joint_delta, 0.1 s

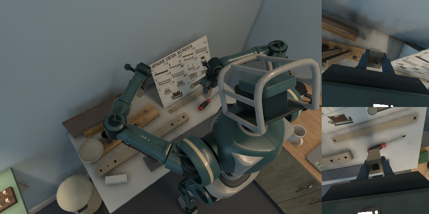R joints 85 50 -97 120 -98 82 -111, 382 -182 171, 0 0 -100, 1 -100 0, 33. L joints 92 33 -95 88 -105 78 -115, 573 156 234, 31 4 -95, 14 -99 0, 33. Torso joints 488. Base. Camera -84 449 1220, 42 -29 -86, -56 -83 0

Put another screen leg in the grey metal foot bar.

R506489508489510508510467 L548536524542544550476467 B500500500
